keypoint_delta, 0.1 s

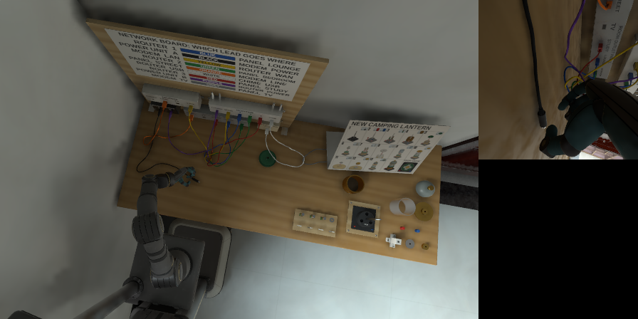R -204 1329 163, 62 71 -33, 48 0 88, 16, tips 14 19 90, 14 60 92, 5 36 62. Base. Camera 1356, 1 98 19, 100 -1 0

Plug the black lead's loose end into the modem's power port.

R506520497503501504499501496t500500500i500500500m500500500
